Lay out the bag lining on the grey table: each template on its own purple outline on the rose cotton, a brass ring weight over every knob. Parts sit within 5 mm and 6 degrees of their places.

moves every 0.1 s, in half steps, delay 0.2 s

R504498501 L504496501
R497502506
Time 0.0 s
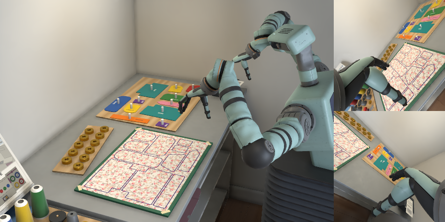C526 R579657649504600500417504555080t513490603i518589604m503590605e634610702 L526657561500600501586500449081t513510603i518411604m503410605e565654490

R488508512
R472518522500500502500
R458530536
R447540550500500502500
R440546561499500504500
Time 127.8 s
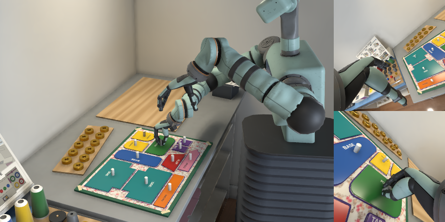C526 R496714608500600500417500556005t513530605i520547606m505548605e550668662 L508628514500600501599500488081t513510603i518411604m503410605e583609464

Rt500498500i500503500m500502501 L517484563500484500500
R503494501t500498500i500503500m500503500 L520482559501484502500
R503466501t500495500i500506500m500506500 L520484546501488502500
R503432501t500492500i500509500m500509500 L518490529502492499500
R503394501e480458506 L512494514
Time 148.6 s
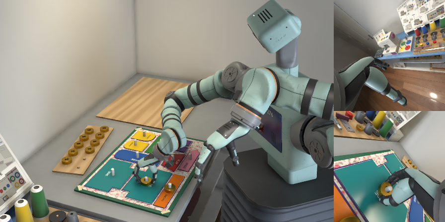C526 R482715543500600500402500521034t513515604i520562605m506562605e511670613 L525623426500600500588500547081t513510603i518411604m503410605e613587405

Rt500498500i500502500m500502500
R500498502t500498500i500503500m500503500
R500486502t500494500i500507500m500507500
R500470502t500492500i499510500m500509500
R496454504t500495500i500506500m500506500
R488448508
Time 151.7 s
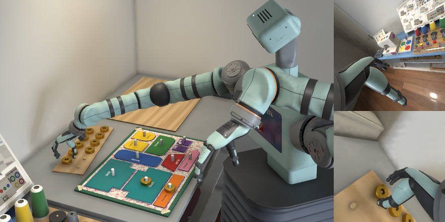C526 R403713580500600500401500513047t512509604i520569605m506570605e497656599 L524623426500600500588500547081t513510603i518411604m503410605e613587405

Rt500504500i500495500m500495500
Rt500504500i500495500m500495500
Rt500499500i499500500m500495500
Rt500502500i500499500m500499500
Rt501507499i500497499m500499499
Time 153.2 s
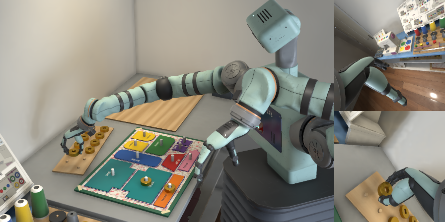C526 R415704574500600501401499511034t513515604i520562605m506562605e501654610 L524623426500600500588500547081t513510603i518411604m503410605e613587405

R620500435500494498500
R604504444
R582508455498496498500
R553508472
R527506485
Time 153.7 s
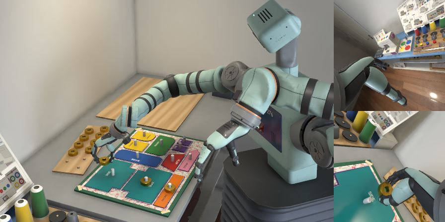C526 R445704559499600501400499506034t513515604i520562605m506562605e508656621 L525623426500600500588500547081t513510603i518411604m503410605e613587405

R512502494
R504500500
hold
hold
R502504502
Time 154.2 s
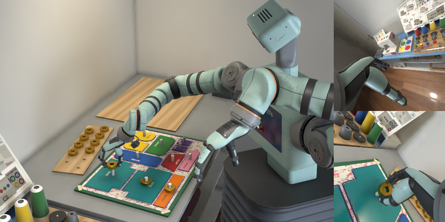C526 R450706556500600500400500505034t513515604i520562605m506562605e509658621 L524623426500600500588500547081t513510603i518411604m503410605e613587405

R504512502
R504520502
R502528500
R502530500
R502526500
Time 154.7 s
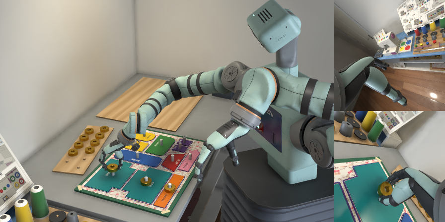C526 R451710556500600500400500505034t513515604i520562605m506562605e510659621 L524623426500600500588500547081t513510603i518411604m503410605e613587405

R502512500
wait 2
R502500502t500505500i500497500m500498500
Rt500499500i500499500m500499500
Ri500501500m500501500
Rt500499500i500502500m500502500
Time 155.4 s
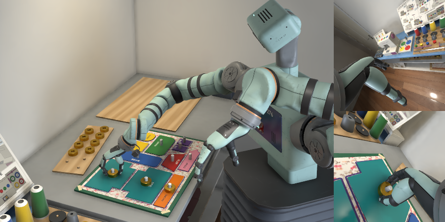C526 R451715556500600500400500505035t513515604i520563605m506562605e511662620 L525623426500600500588500547081t513510603i518411604m503410605e613587405

R502500500t500498500i500503500m500503500
R502498500t500497500i500503500m500503500
R502486500t500492500i500509500m500509500
R500470502t500492500i500509500m500510500
R496454506t500496500i500505500m500506500e490472506
R490448512m500501500
R471458529500504500500i500499500
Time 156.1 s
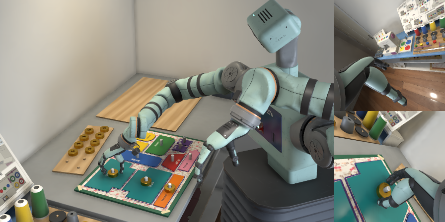C526 R451712556500600500400500505051t512508604i520571605m506571605e511661621 L524623426500600500588500547081t513510603i518411604m503410605e613587405

R452474548500506500500
R432486565500508500500
R421494575500508500500
R417498579500510502500
R415496581502510502500
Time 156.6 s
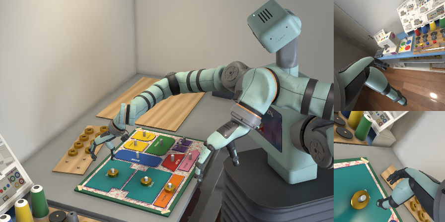C526 R440704566500600500400500509053t512507604i520572605m506572605e509654623 L525623426500600500588500547081t513510603i518411604m503410605e613587405

R415498581502510502500
R419502579500510502500
R431512569500508502500
R444522554502506502500
R467522533
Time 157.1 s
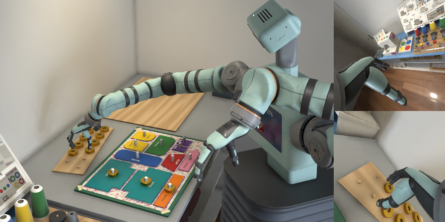C526 R415704587501600500402501518053t512507604i520572605m506572605e504653617 L524623426500600500588500547081t513510603i518411604m503410605e613587405

R487518517502502502500
R496510506
hold
hold
hold
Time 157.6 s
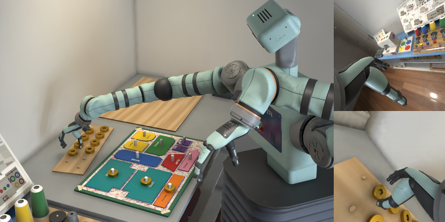C526 R406710595500600500402500521053t512507604i520572605m506572605e501654609 L524623426500600500588500547081t513510603i518411604m503410605e613587405

hold
R504510500t500503500i500497500m500497500
R504522500498500500500t500505500i500495500m500495500
R504524500t500505500i500495500m500495500
R504522500t500505500i500495500m500495500
R504512500t500504500i500495500m500495500
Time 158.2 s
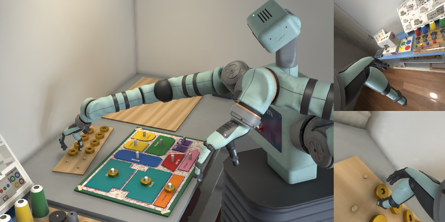C526 R406713595500600500402500521048t512509604i520569605m506570605e501656608 L524623426500600500588500547081t513510603i518411604m503410605e613587405

Rt500504500i500495500m500495500
R502496500t500504500i500495500m500495500
Rt500499500i500499500m500495500
Rt500502500i500499500m500499500
Rt501507499i500498499m500499499
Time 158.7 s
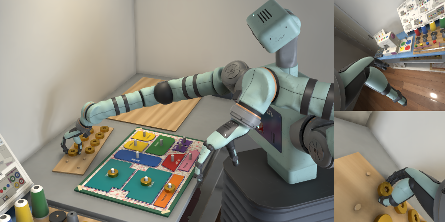C526 R407716595500600500402500521036t512514605i520563605m506563605e501657607 L524623426500600500588500547081t513510603i518411604m503410605e613587405

R504494500t501512498i499495499m500497499
R504482500t501512498
R504466500502500502500i499494499m500494498
R510450498i500493499
R520442495
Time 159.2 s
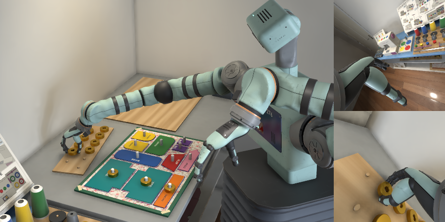C526 R407714595500600500402500521034t513515604i520562605m506562605e501657608 L524623426500600500588500547081t513510603i518411604m503410605e613587405

R548452490498502500500e526478553
R580468487498504500500e541478570
R607482482500504500500
R625492477500504498500
R633496475500504498500
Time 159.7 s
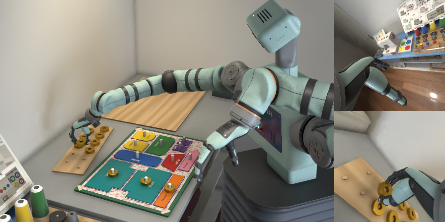C526 R419704593499600500403499523034t513515604i521562605m506561605e507651621 L524623426500600500588499547081t513510603i518411604m503410605e613587405

R635498475500506498500
R635498475498506498500
R629498475498504498500
R613502480500504496500
R591508484500504496500
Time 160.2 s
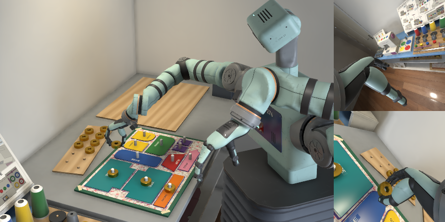C526 R458703587498600500404498528034t513515604i521562605m506561605e524642640 L524623426500600500588499547081t513510603i518411604m503410605e613587405

R558510490
R528508493
hold
R504498500
hold
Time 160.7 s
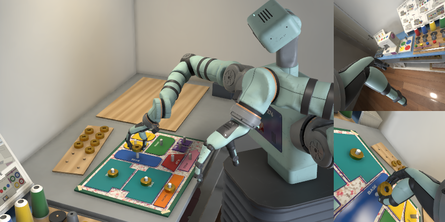C526 R472706585499600500404499529034t513515604i521562605m506561605e527641643 L524623426500600500588500547081t513510603i518411604m503410605e612587405

hold
R502504502
R502514504
R504524504
R502528502
R502528500
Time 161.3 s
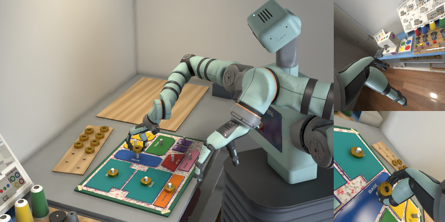C526 R472708585500600500404500530034t513515604i521562605m506561605e528642643 L525623426500600500588500547081t513510603i518411604m503410605e612587405

R502526500
R502514500
hold
hold
R502500500t500506500i499497500m500498500
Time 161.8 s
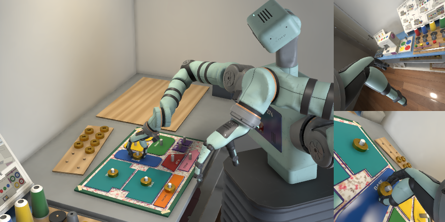C526 R472715585500600500404500529034t513515604i521562605m506561605e528648642 L524623426500600500588500547081t513510603i518411604m503410605e612587405

Rt500499500i500499500m500499500
Ri500501500m500501500
R502502500t500498500i500502500m500502500
Rt500498500i500503500m500503500
R502498500t500497500i500503500m500503500
R502486500t500492500i500509500m500509500
R500470502t500491500i500510500
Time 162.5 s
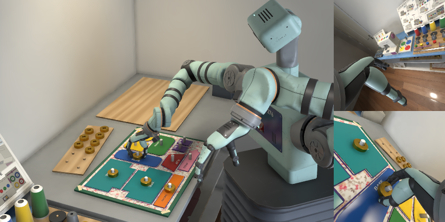C526 R472715585500600500404500529038t512513604i520564605m506564605e528648642 L525623426500600500588500547081t513510603i518411604m503410605e612587405

R496454504t500496500i500506500m500505500e494462504
R490448508i500501500
R469456523498502500500t500501500
R445472538498504500500t500501500
R426486553500504500500
